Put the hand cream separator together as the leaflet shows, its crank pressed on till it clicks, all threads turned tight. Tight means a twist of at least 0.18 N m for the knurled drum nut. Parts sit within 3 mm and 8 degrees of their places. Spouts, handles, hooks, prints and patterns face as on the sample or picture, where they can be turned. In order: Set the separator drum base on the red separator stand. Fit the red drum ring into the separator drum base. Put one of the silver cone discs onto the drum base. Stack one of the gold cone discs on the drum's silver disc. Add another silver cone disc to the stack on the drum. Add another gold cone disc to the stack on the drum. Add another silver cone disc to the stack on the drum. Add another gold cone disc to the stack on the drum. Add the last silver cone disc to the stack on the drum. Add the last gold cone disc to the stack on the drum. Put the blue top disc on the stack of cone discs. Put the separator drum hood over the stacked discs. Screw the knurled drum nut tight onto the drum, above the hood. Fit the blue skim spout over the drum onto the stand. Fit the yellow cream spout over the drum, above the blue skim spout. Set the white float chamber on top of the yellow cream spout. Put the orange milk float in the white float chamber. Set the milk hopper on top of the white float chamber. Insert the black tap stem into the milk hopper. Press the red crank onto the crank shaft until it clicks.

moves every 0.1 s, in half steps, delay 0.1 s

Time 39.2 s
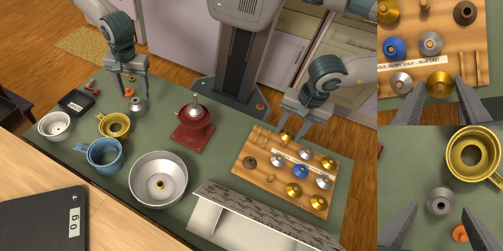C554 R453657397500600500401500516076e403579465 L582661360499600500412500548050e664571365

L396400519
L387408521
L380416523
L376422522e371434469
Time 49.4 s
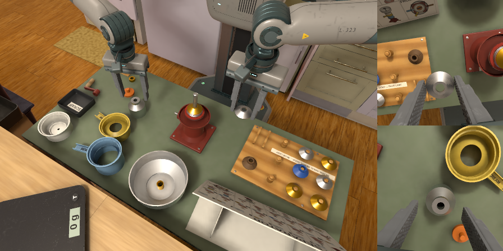C554 R453657397500600500401500516076e403578465 L537628360500600500413500549050e623550353

L376462555e369462505
L380476553e371472509
L388488549
L410502540
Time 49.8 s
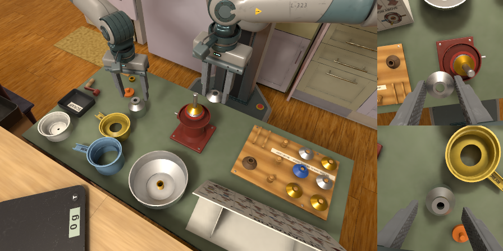C554 R453657397500600500401500516076e403579465 L517623368501600500413500549050e602543353

L432510531
L461510518
L483504510
hold
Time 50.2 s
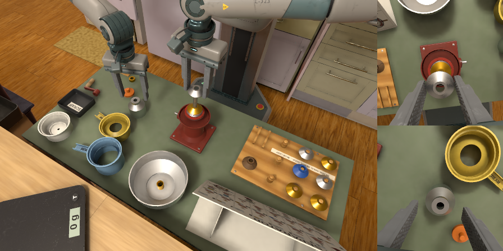C554 R453657397500600500401500516076e403579465 L506624373500600500413500549050e588543354

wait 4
L504500501
hold
hold
hold
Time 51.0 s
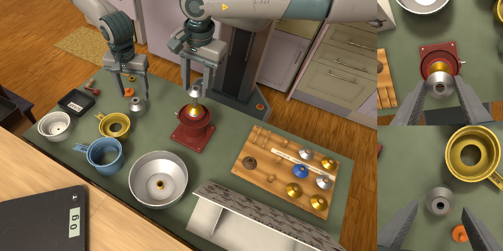C554 R453657397500600500401500516076e403579465 L506624373500600500413500549050e588543354

hold
L502512501
L502526501
L502534501
L502534501
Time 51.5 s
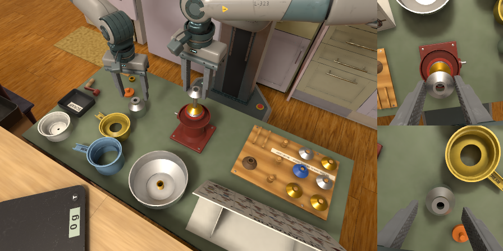C554 R453657397500600500401500516076e402579465 L506626373500600500413500549050e588544354

L502536501
L502542501e492520494
L502552501
L502558501
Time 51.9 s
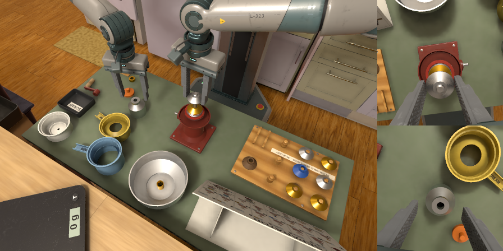C554 R453657397500600500401500516076e403579465 L506632373500600500413500549050e587547353

L502554501
L502544501
hold
L502510501
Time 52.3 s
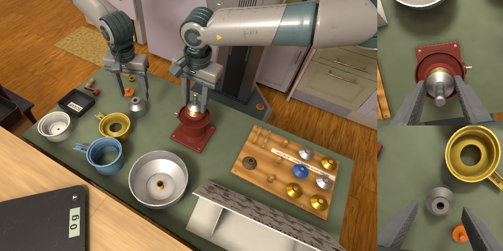C554 R453657397500600500401500516076e403579465 L506642373500600500413500549050e585552351

hold
hold
L502500501500500500513
hold
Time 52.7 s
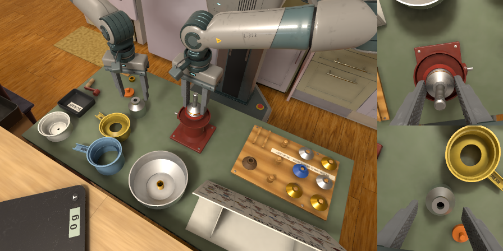C554 R453657397500600500401500516076e402579465 L506643373500600500413500549050e585553351

hold
hold
L502494501
L502476501
L503454500
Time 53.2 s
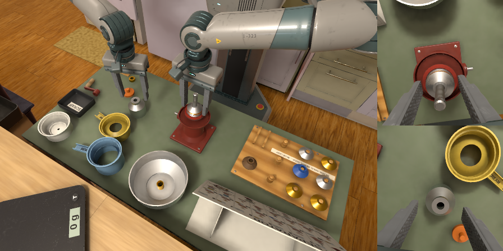C554 R453657397500600500401500516076e403579465 L506643373500600500413500549063e585553351

L509424494
L521402488e532452511
L543400472e556452509
L565414456e579464504
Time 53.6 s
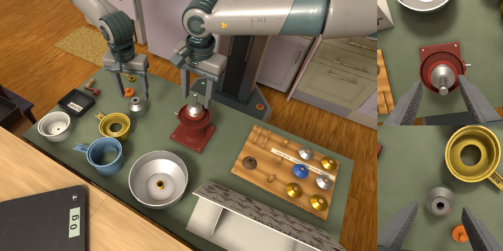C554 R453657397500600500401500516076e403579465 L507631372500600500413500549063e588548352

L588452439e600490497
L603488429e608514493
L607522427e607534490
L607544427e603544492
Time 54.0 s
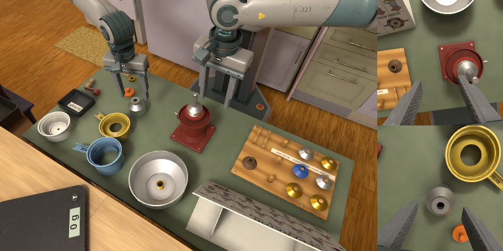C554 R453657397500600500401500516076e402579465 L521623362499600500413499549063e603544353

L603556432e596548495
L599564431
L596568435
L596572435
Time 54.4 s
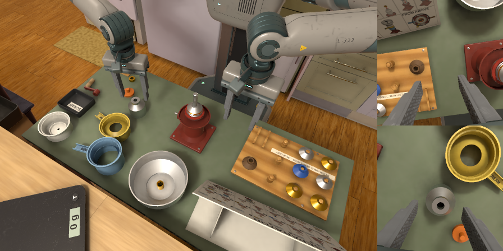C554 R453657397500600500401500516076e402579465 L538633350499600500413499549063e621551352

L595574436
L594574435e573550510
L592574437e566546512
L594574435e562544514
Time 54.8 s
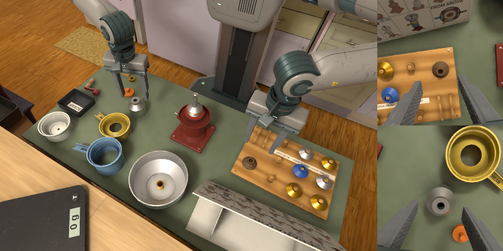C554 R453657397500600500401500516076e403579465 L554645339500600501413499549063e635561353

L595574436e556544515
L595574436
L596570435
L594566435
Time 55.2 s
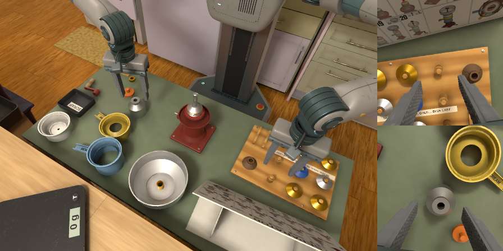C554 R453657397500600500401500516076e402579465 L569658328500600501413499549063e646568355

L579562444
L560558460
L534556478
L517548490e494518495
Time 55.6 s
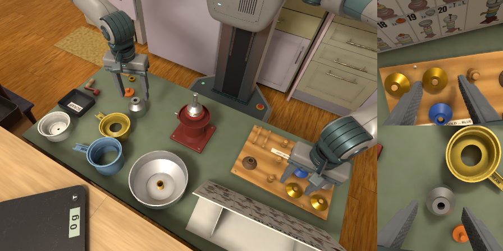C554 R453657397500600500401500516076e402579465 L581667320499600501413499549063e653574358

L504534498e488508493
Le489500494
hold
hold
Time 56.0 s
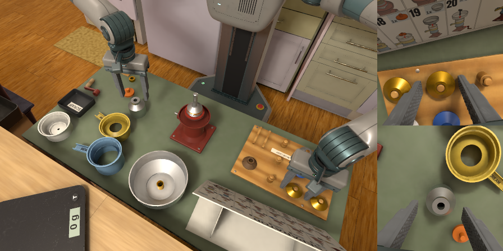C554 R453657397500600500401500516076e403579465 L583674318500600500413500549063e652576358

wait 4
L498496503
hold
L498496503
hold
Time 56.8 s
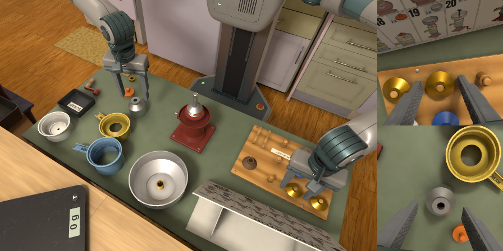C554 R453657397500600500401500516076e403579465 L583674318500600500413500549063e652576358

hold
L499496502500500500481
hold
hold
L500498503
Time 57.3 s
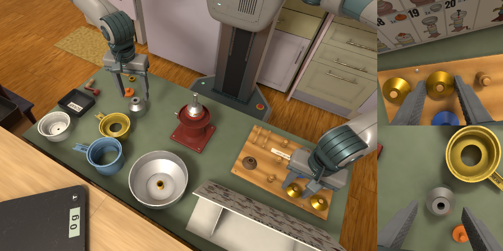C554 R453657397500600500401500516076e403579465 L582674318500600500413500549050e652576358

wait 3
L499474502
L498448503
L484414511
L469396524
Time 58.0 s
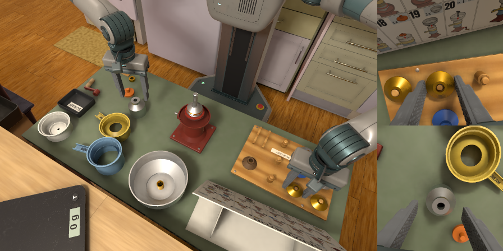C554 R453657397500600500401500516076e403579465 L582671318500600500413500549050e653575358

L448388539
L432390551e466450489
L417396561e448446483
L410404567e439444482
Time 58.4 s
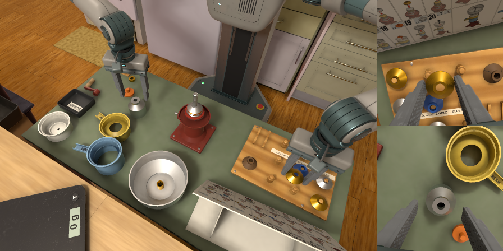C554 R453657397500600500401500516076e403579465 L576654323499600500413500549050e652569358

L403414573e430448480
L399420575
L395428577
L394434578
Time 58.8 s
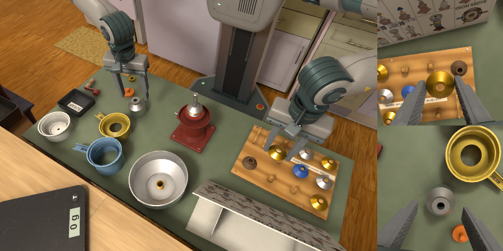C554 R453657397500600500401500516076e403579465 L560639334500600500413500549050e642559355

L390440580e400454483
L389444582e394450488
L388450583e386450492
L387458585
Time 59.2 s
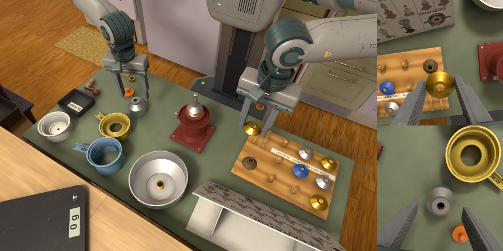C554 R453657397500600500401500516076e403578465 L542629347500600500413500549050e626551353

L385466584
L385474584
L389486582e378478506
L395494577e382482511
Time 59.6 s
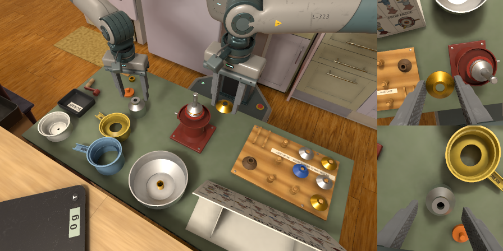C554 R453657397500600500401500516076e403578465 L523623360500600500413500549050e607545352

L415504564
L436508549
L463508530
hold
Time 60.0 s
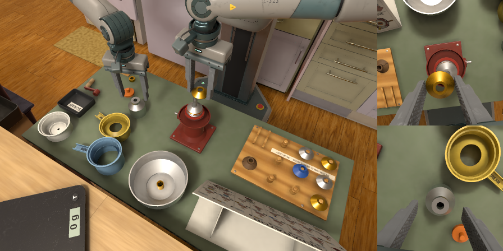C554 R453657397500600500401500516076e403579465 L508623371501600500413501549050e590542354

hold
L502500501
hold
hold
hold
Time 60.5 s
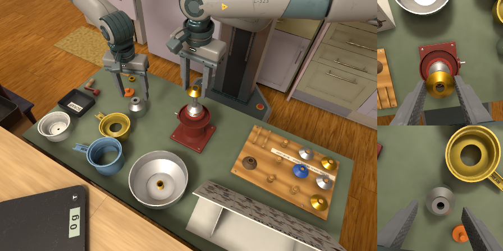C554 R453657397500600500401500516076e403579465 L505624373500600500413500549050e587542354

hold
L504498501
hold
L504498501
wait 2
L502514501
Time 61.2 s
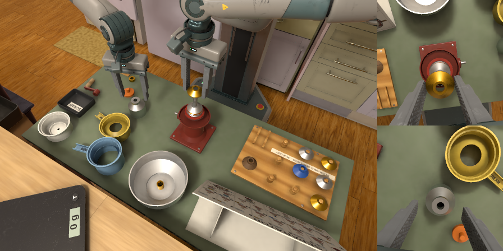C554 R453657397500600500401500516076e402579465 L506624373500600500413500549050e588542354

L504526501
L504536501
L503534500
L502534501
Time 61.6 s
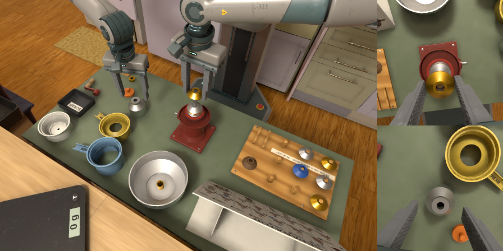C554 R453657397500600500401500516076e402579465 L506628373500600500413500549050e587544354

L500538503
L502548501
L503556502e489530492
L502550501e490526493
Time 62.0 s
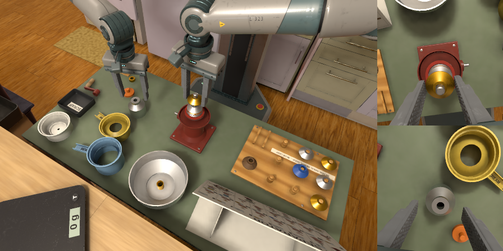C554 R453657397500600500401500516076e403579465 L506634373500600500413500549050e586548352

L502540501e492522494
L502524501e495516496
hold
hold
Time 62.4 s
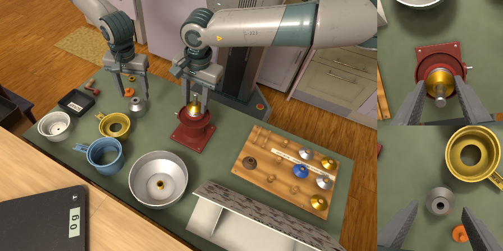C554 R453657397500600500401500516076e403578465 L506642373500600500413500549050e585552351

hold
hold
L502500501500500500513
hold
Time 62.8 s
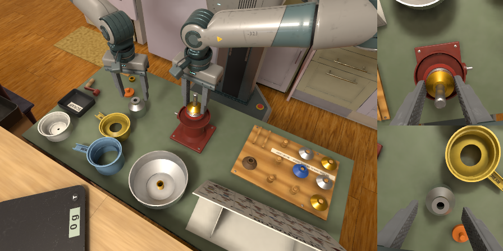C554 R453657397500600500401500516076e403579465 L506642373500600500413500549050e585552352

hold
hold
L503486502
L504466501
L508436499
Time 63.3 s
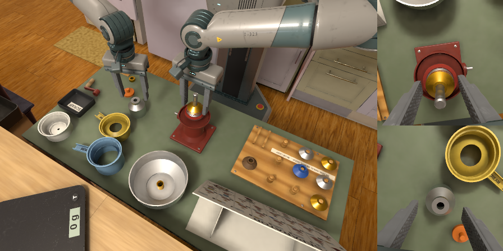C554 R453657397500600500401500516076e403579465 L506642373500600500413500549063e585552352

L515408496
L539400492
L571410486e578456509
L601442478e605472503
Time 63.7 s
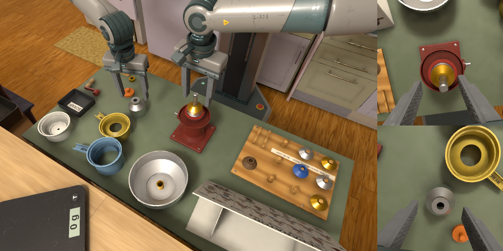C554 R453657397500600500401500516076e402579465 L508630372499600500413499549063e590546353

L621482475
L629518471
L629542471
L623556472
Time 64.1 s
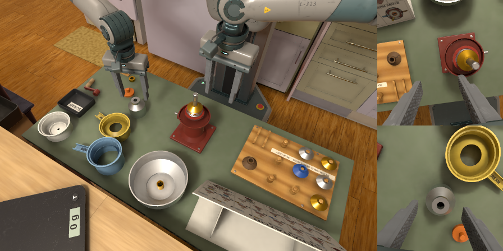C554 R453657397500600500401500516076e403579465 L523623369499600500413499549063e609543353

L619564474
L618570476e610554510
L616572475e608554516
L615574476e606554522
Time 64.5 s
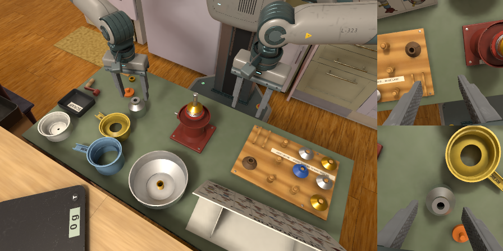C554 R453657397500600500401500516076e402579465 L546634363499600500413499549063e630552353

L615576476
L614576475
L614574475
L615574476
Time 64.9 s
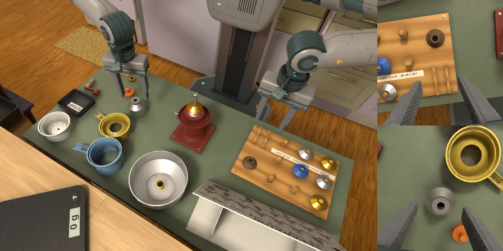C554 R453657397500600500401500516076e402579465 L565647359499600500413499549063e648562358

L615572476
L618568476500498497500e594548558
L620562473e592542564
L611556475
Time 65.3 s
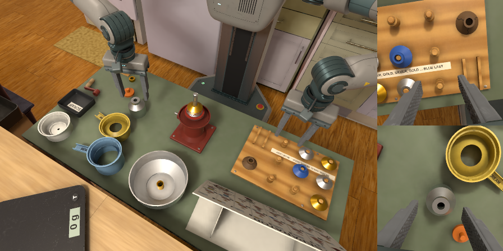C554 R453657397500600500401500516076e403579465 L584659354499600501413499549063e666572367

L592552481498500499500
L561552488
L532550494
L511540498
